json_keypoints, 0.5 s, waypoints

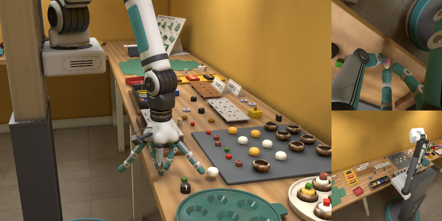R 271 -434 26, 0 1 -100, 35 94 0, 20, tips 0 -18 146, 109 -35 133, 10 14 146, -11 15 146, -113 -37 129. Base. Camera 33 -1367 528, 25 91 -32, 96 -26 -1
{"arm": {"points": [270.9, -434.8, 146.3, 264.1, -452.8, 26.2, 277.8, -415.6, 26.4], "thumb": [0.0, -17.6, 145.8], "index": [108.6, -35.0, 133.1], "middle": [10.5, 14.5, 146.1], "ring": [-10.6, 14.6, 146.0], "little": [-112.6, -36.8, 129.3]}, "base": [0.0, 0.0, 0.000]}

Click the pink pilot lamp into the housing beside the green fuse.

{"arm": {"points": [270.9, -434.7, 144.6, 267.7, -443.7, 24.5, 274.6, -425.0, 24.6], "thumb": [0.0, -10.1, 146.5], "index": [112.7, -37.0, 129.1], "middle": [5.1, 7.6, 147.1], "ring": [-5.3, 7.6, 147.0], "little": [-113.0, -36.0, 128.9]}}
